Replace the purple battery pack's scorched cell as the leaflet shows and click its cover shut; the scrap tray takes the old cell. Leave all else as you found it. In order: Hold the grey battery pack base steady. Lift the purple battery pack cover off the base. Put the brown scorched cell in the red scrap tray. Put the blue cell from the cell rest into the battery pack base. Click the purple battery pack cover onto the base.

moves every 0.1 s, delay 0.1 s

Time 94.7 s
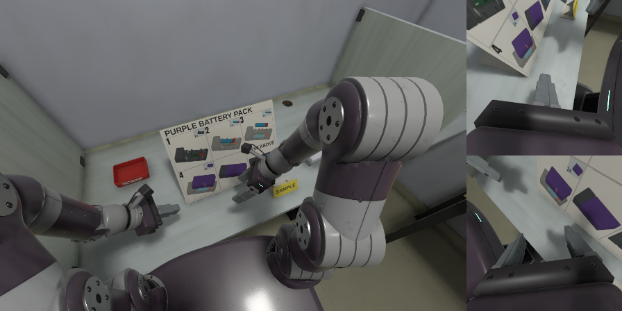C553 R501646323441580497517516597078e537541290 L456649308556571543552510415000e436543263

R470503510514491503500
R477502508511493502500 L500499499
R486501505507495501500
hold
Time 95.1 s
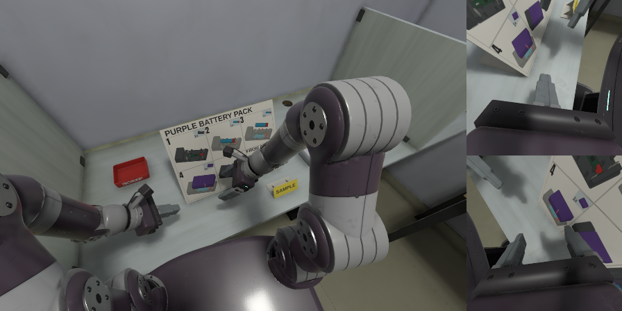C553 R491648327439579503505501600078e534542292 L456649308556571543552510415000e436543263

R499499501501500501500
hold
hold
R501497499e501499497 L500497500e498497503
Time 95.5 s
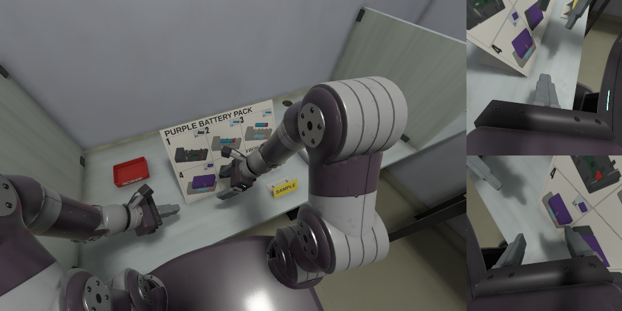C553 R490648327438579503505500600078e534542292 L456649308556571543552510415000e436543263

R501490499e501493496 L500490500e498490502
R500482500e501485495 L500482499e502484497
R500478500e501482496 L500478499e503482495
R500480500e500482498 L501480499e502482498
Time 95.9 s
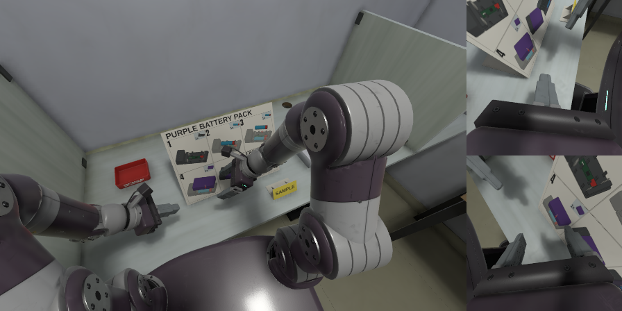C553 R490646327438579503505500600078e534542289 L456647308556571543552510415000e437542262

R500482500e500483500 L500482500e500483500
R500484500e500484501 L500484500e499484501
R500484499e500484500 L500484500e499484501
R500484499e500484501 L500484500e499485501
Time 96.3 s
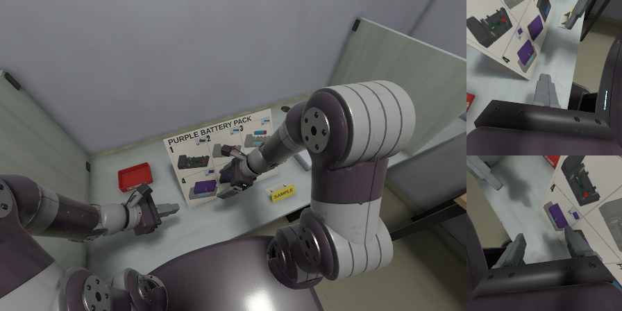C553 R490646327438579503505500600078e534542289 L456647308556571543552510415000e437542262

R501486499e500485503 L500486500e498486503
R501492500e499489506 L500492499e496490506
Le497495505
hold
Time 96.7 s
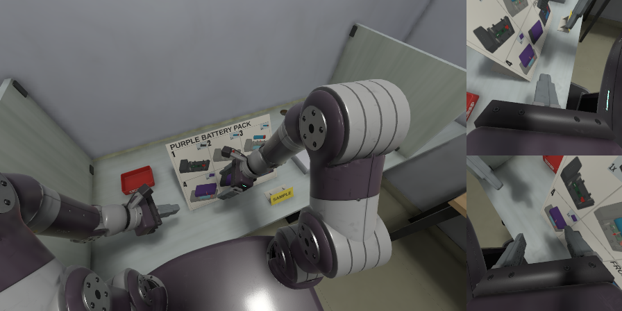C553 R490648327438579503505500600078e534543291 L456649308556571543552510415000e435543264

hold
L501499500
R500499499
B500497500
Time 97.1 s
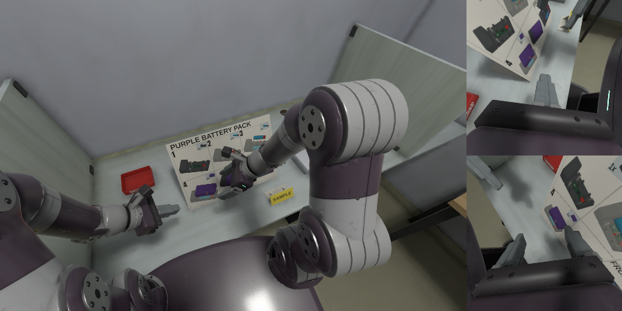C553 R490648327438579503505500600078e534543291 L456649308556571543552510415000e436543264

B500492501
B501485502
B501478503
B501471503
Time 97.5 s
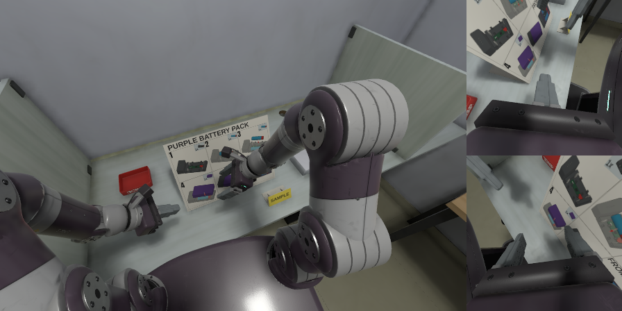C553 R491648327439579503505500600078e535543291 L457649309557571543552510415000e437543264

L502499500 B502465504
B502460505
B502455505
B503449506
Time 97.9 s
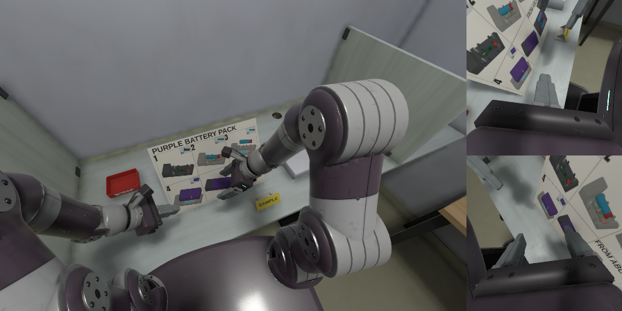C553 R491648327439579503505500600078e535543291 L456649308557571543552510415000e436543264

B503444507
B503440507
B503436507
B503433508
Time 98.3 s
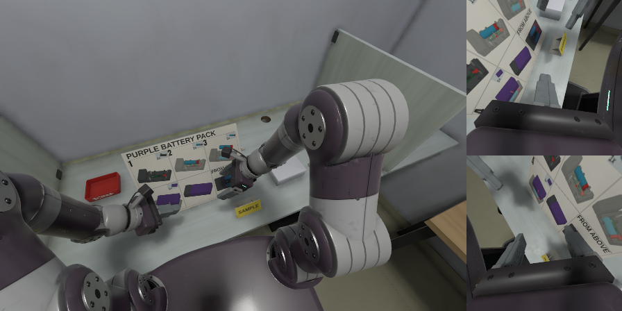C553 R491648327439579503505500600078e534543291 L456649308556571543552510415000e436543264

B503431508
B504429508
B504427509
B504427509
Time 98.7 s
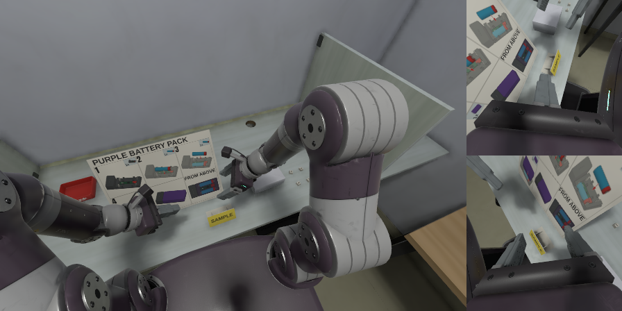C553 R490648327438579503505500600078e534543291 L456649308556571543552510415000e436543264

B504426509
B504427508
B504428508
B504430508
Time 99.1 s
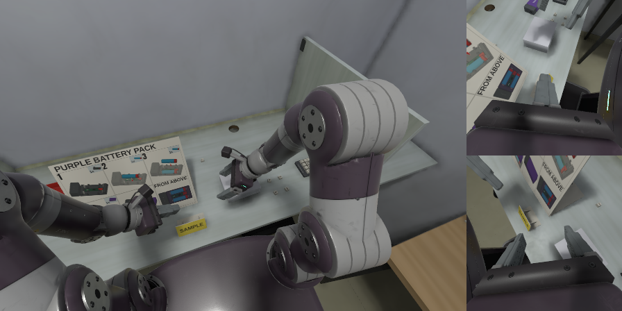C553 R490648327438579503505500600078e534543291 L456649308556571543552510415000e435543264

B503432508
B503435508
B503439508
B503442507
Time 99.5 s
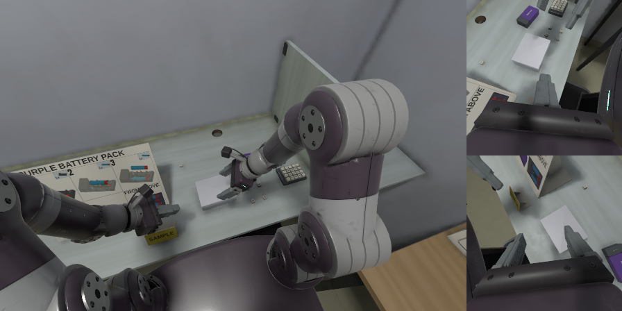C553 R490648327438579503505500600078e533543291 L456649308556571543552510415000e435543264

B503446506
B502452505
B502457505
B502462505
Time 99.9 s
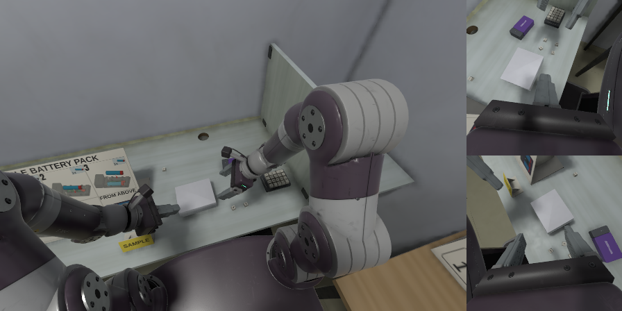C553 R490648327438579503505500600078e533543291 L456649308556571543552510415000e435543264

B502468504
B501475503
B501481502
B500488501
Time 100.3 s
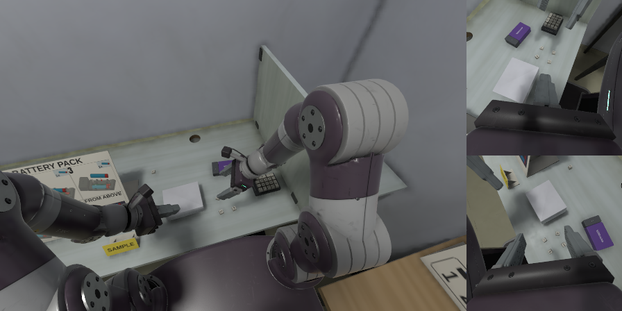C553 R490648327438579503505500600078e533543291 L456649308556571543552510415000e435543264

B500495501
hold
hold
hold
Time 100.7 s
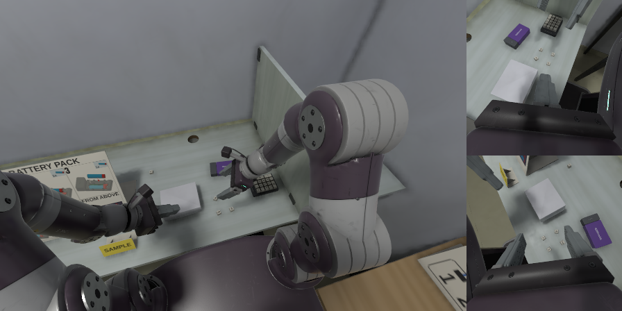C553 R491648327438579503505500600078e534543291 L456649308556571543552510415000e436543264

hold
R501502512500499500500 L501501511500501500500
R500505525500497500500 L501503523499502500500e498506516
R500511539500496499500 L501506536498503499500e496510526
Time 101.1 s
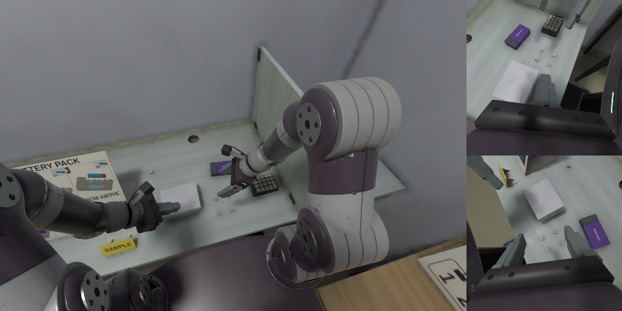C553 R490649333438579502503500600078e533544297 L456649313557571541550509414000e435544268

R501516547501496499500 L502508544499504499500
R503519550501495499500 L504511547499504499500
R504522548501495498500 L506513546499504499500
R506526546501496498500 L507514545499503499500
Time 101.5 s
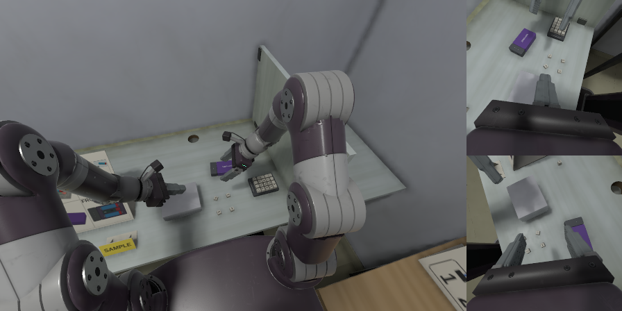C553 R491657353440580497495500600078e532553315 L458654332561571535545506411000e433550283

R507529544501496498500 L509515544499503499500
R508532542501496497500 L511517543499503499500
R508533539501497496500 L513519542499503499500
R507529532501498497500 L515521541500503499500
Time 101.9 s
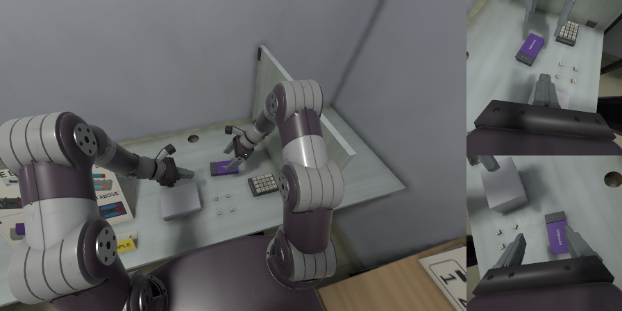C553 R495671371444583493488501599078e532569332 L463662351563571530540503408000e434561299

R505522522501499498500 L516522539500503499500
R503511511 L517523537499503499500
R501503503502500499500 L517524535499503499500
L515520529500502500500
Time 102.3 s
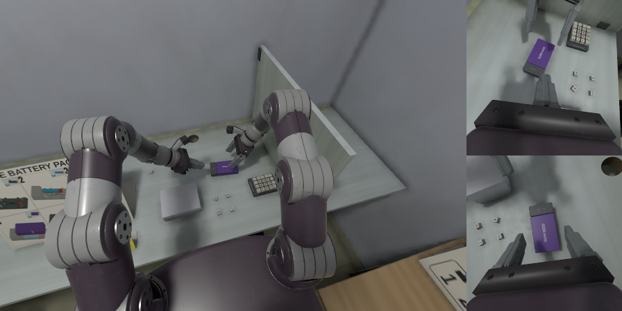C553 R496677377446584493487500599078e532575336 L470672367566571524534500406000e437575312

L511515521500501500500
R500498499500500500500 L506508511
hold
hold
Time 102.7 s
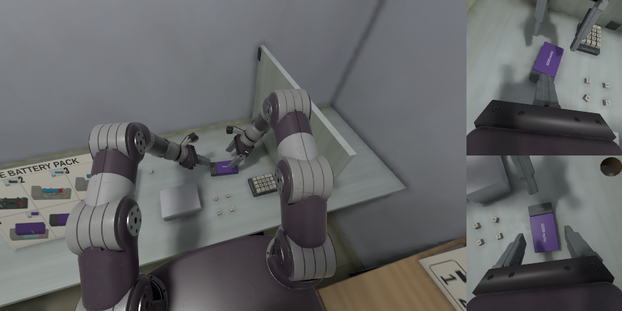C553 R496677377446584493487500599078e532575336 L473676373566571523533499406000e439582316

hold
hold
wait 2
R499499498
hold
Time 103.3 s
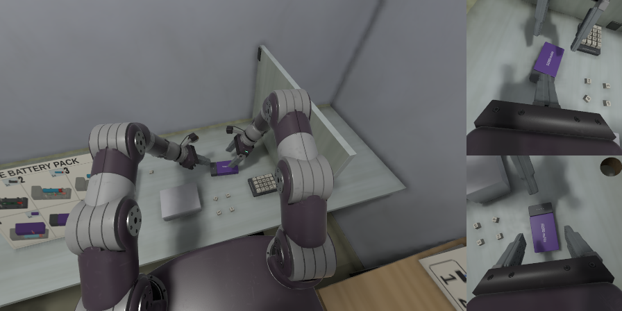C553 R496677377446584493487500599078e532575336 L473676373566571523534500406000e439582316

hold
hold
R496508497 L505508501
R492518496 L509517503501501499500
R492522496 L510520504
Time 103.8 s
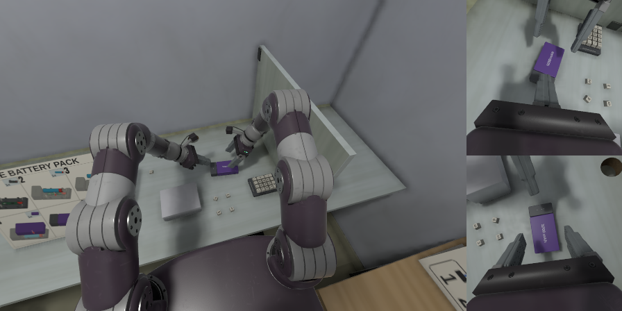C553 R495680376446584493487500599078e531578338 L475679374567571523533500406000e440585318

R494520497 L509519504
R497518497 L506515501
R499515498 L502511499
R500511499 L499509499
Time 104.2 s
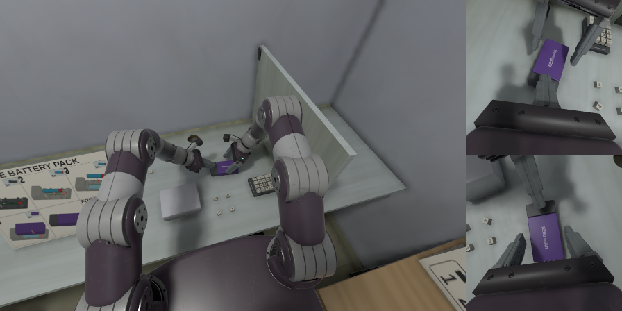C553 R493689375446584493487500599078e530583340 L478687375567570523532500405000e442591320

R500508499 L499511499
R500505500 L499512499
hold
hold
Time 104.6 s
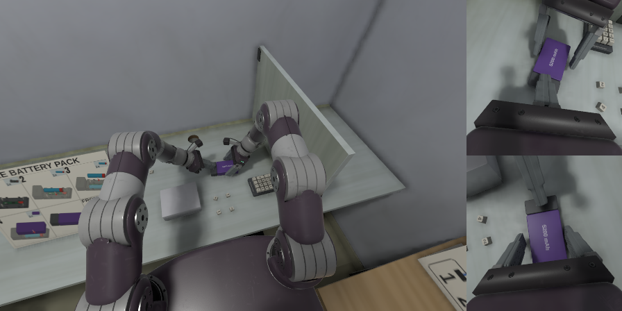C553 R492692376446584493487500599078e529586342 L478687377568569524533501405000e441592321

R500499500500500500460
R500499500500500500460
R500499500500500500460
R500499500500500500490
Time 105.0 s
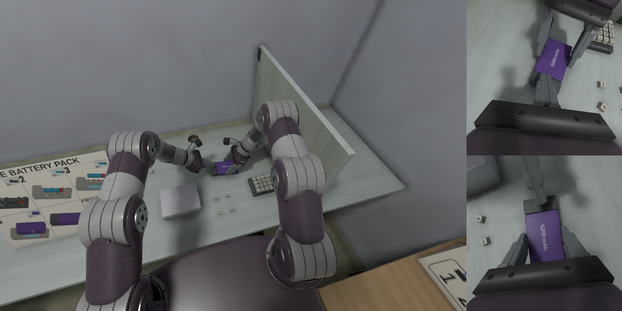C553 R493692376446584493487500599065e529586342 L477687377568569525533501406000e441592321

R500499500500500500490
R500499500500500500490
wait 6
R500499501
hold
hold
R500495501
R500491501
R501486501
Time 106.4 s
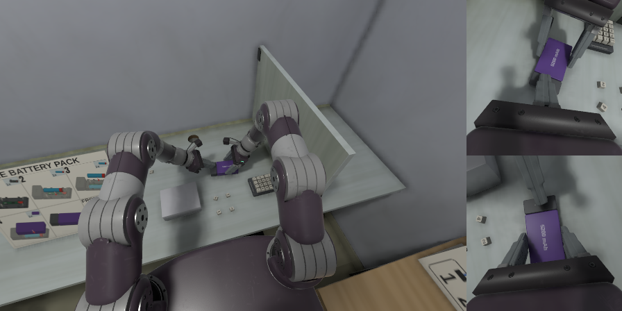C553 R493690376446584493487500599065e530584341 L478687377568569525533501406000e441592321

R502484500
R503483500
R504482500
R503488500
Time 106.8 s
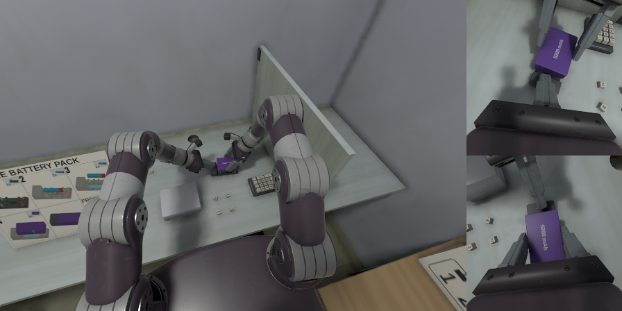C553 R494683376446584493487500599065e531579339 L478687377568569525533501406000e441592321

hold
hold
R499500500
hold
hold
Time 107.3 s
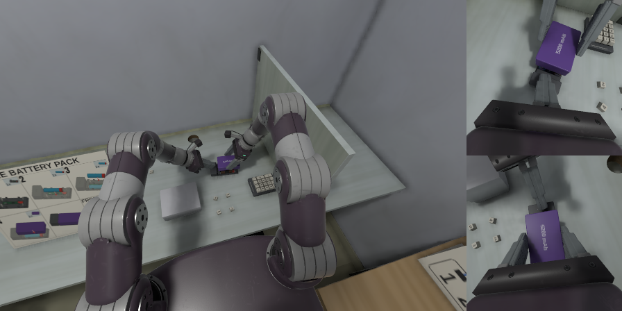C553 R494682376446584493487500599065e531578339 L477687377568569525533501406000e441592321

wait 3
R497500510500503500500
R494500521500508500500
R492500531500512500500
R491500538500515500500
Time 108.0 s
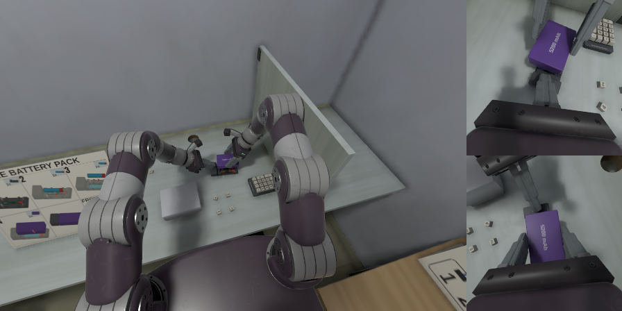C553 R492682382446584497495500600065e530581341 L477687377568569525533501406000e441592321

R490502540501516500500
R489506537501516500500
R488510532501516501500
R489512526501516501500
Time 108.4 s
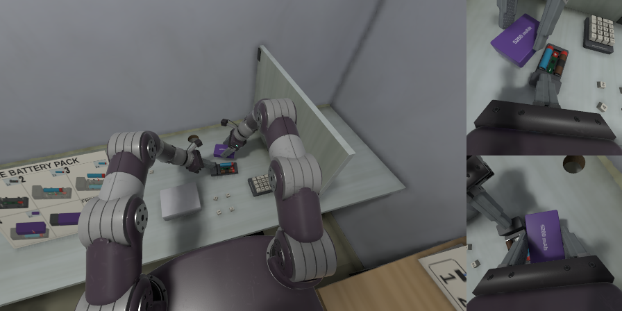C553 R488684398447584508517501599065e527589344 L477687377568569525533501406000e441592321

R493513516501511500500
R496513508
R498514503
R499512501501501500514
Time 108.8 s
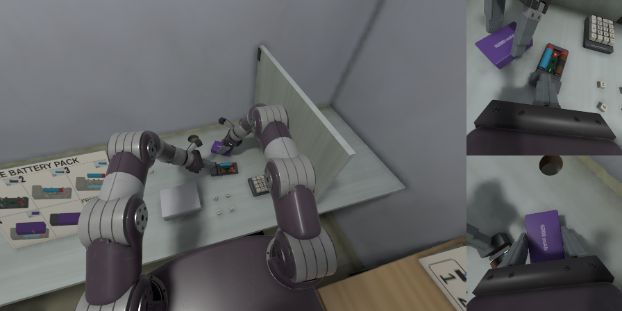C553 R485690404448584516529500596065e525595346 L478687377568569525533501406000e441592321

R500508500
R500502500500500500500
hold
hold
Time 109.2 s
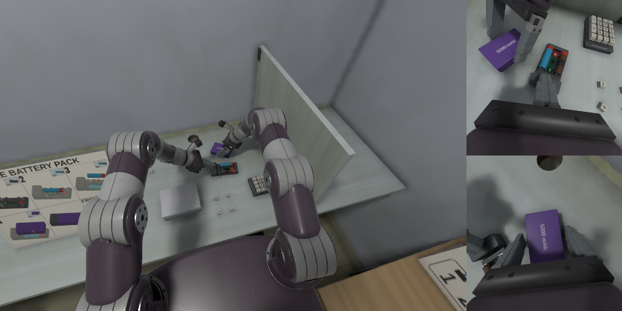C553 R485693404448584516530500595079e525596346 L478687377568569525533501406000e441592321

hold
R500492500
R501484499500499500491
R502480495500497500500
R504480490500494500480
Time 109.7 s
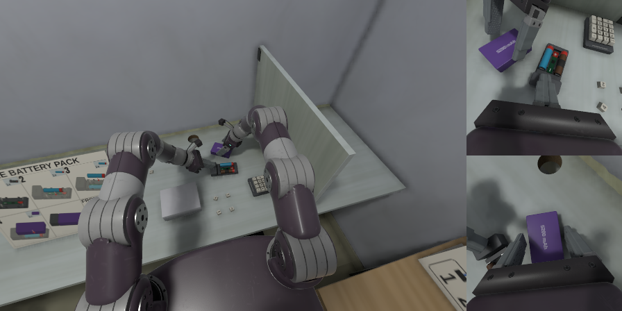C553 R486688404448584516529500596070e526591345 L478687377568569525533501406000e441592321

R506484483500489500500
R507491474500486500492
R507497466499485500500
R508500460499486500491
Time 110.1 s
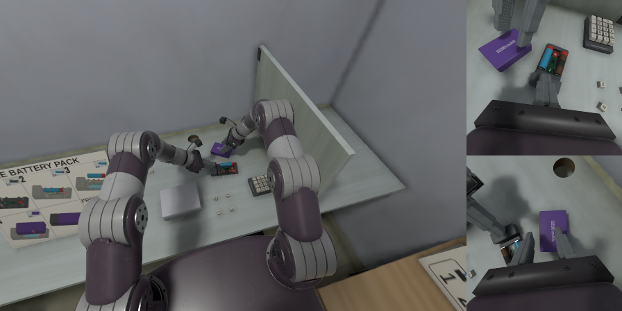C553 R488683395446584508513499599042e528584342 L478687377568569524533501406000e441592321

R507503456499486500500
R506504455499486500496
R505503462499488499500
R504503471499491499500
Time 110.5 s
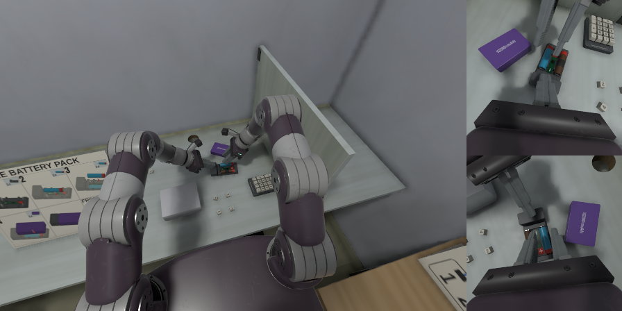C553 R491683377445584497493500600029e529579338 L478687377568569524533501406000e441592321

R502502484499495500500
R501501494
R500500499
hold
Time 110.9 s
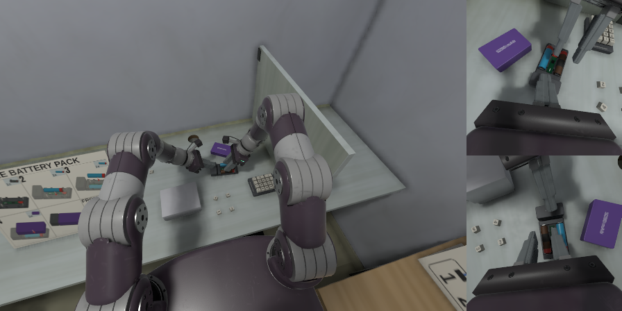C553 R492684371446584493487500599029e529578338 L477687377568569525533501406000e441592321

R499501500
R499507500
R499514500500501499500
R499515499
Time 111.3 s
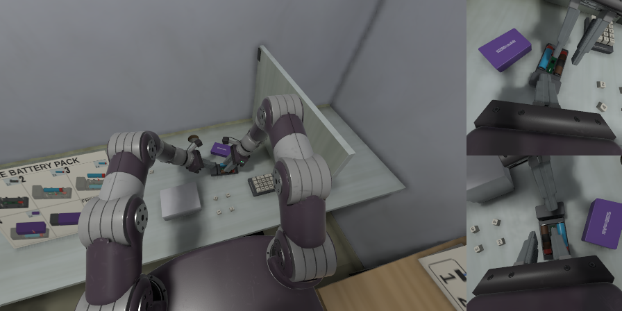C553 R492687371446584493488500599029e529580339 L477687377568569525533501406000e441592321

R500513499
R500511500
R500510500
R500506500
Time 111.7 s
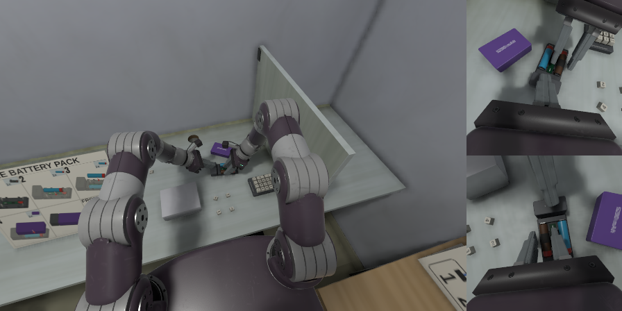C553 R492692371446584493488500599029e528584340 L477687377568569525533501406000e441592321

hold
hold
R500500500500500500471
hold
hold
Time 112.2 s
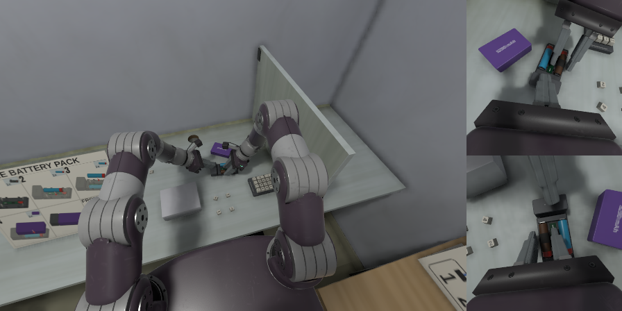C553 R492693371446584493488500599017e529585340 L478687377568569525533501406000e441592321

hold
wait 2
R499493500
R499486500
R500477500
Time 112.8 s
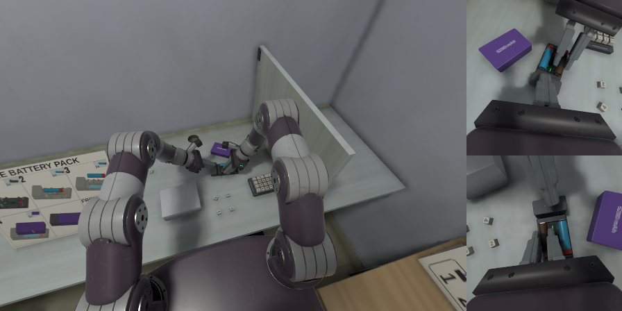C553 R492690371446584493488500599017e529582339 L478687377568569525533501406000e441592321

R500474500
R500482500
R500493500
hold
